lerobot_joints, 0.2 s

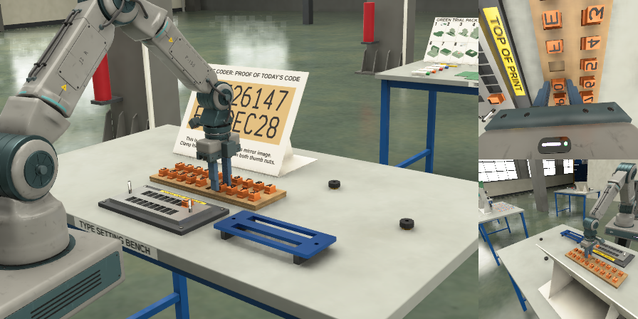R joints -1 42 -14 98 13 42 83, 592 -82 34, 0 -1 -100, 98 -20 0, 33. Torso joints 540. Base. Camera -609 -857 535, 82 49 -29, 50 -86 -5
{"j1.pos": -1.2, "j2.pos": 41.5, "j3.pos": -13.5, "j4.pos": 97.5, "j5.pos": 12.6, "j6.pos": 42.3, "j7.pos": 83.2, "grip.pos": 30, "t1.pos": 540.4, "forward.pos": 0.0, "left.pos": 0.0, "turn_left.pos": 0.0}

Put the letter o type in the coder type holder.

{"j1.pos": -1.2, "j2.pos": 41.4, "j3.pos": -13.6, "j4.pos": 97.5, "j5.pos": 12.6, "j6.pos": 42.4, "j7.pos": 83.3, "grip.pos": 0, "t1.pos": 540.4, "forward.pos": 0.0, "left.pos": 0.0, "turn_left.pos": 0.0}
